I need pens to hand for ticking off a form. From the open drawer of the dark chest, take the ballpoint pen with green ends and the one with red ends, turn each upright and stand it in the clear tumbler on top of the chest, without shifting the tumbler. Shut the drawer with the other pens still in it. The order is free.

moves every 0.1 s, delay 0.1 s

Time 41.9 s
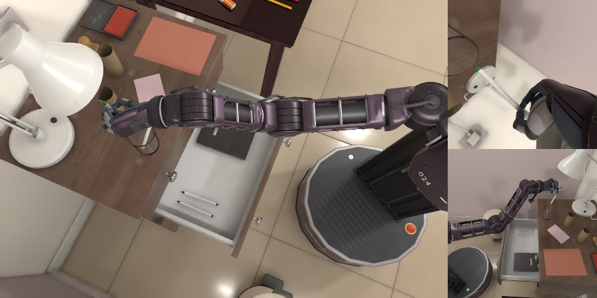C572 R436660324423521561440511421000t515529591i516545592m506537553r491536547l482535543e534686329

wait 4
R502499499
hold
hold
R502499500
hold
hold
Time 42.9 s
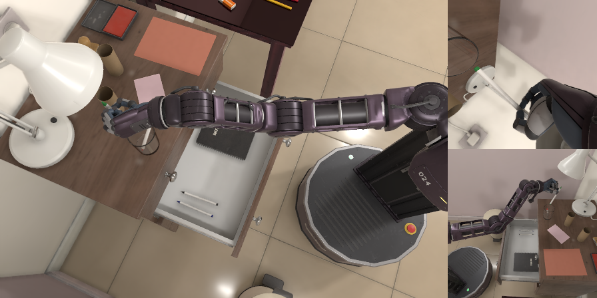C572 R437660324423521560440510420000t515529591i516545592m506537554r491536548l482534544e534687329

R499501499502500502500
R498506499503499504500
R500514498504499506500
R503520497505499507500
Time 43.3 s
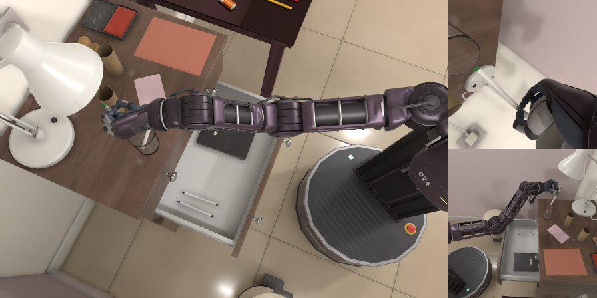C572 R436662324422516560440510420000t515529591i516545592m506537554r491536548l482534544e534688330

R505525496505500507500
R505528496504500506500
R505529497503500505500
R504528498503500504500e510523501
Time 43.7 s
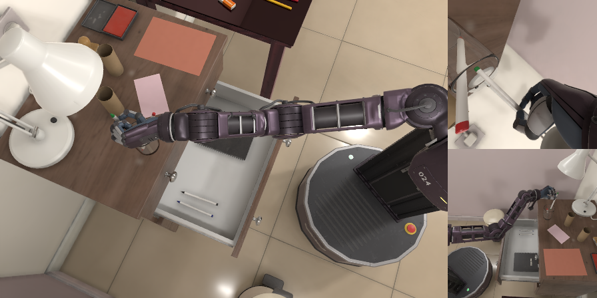C572 R437672323421506561440510421000t515529591i516545592m506537554r491536548l482534544e538699333

R503524499
R502519499
R501514500
R501511500
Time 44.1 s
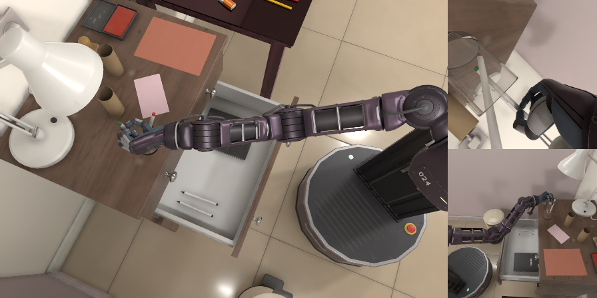C572 R438682322421502561440510421000t515529591i516545592m506537554r491536548l482534544e541706333

R501506500
R502503499
hold
hold
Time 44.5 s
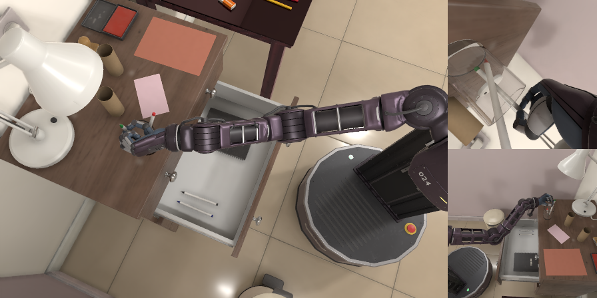C572 R438684322421503561440510421000t515529591i516545592m506537554r491536548l482534544e542708333

R501499500
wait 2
Rt500502499i500498498
Rt500501500i500499500
Rt500498500i500502500
Rt500495500i500504500
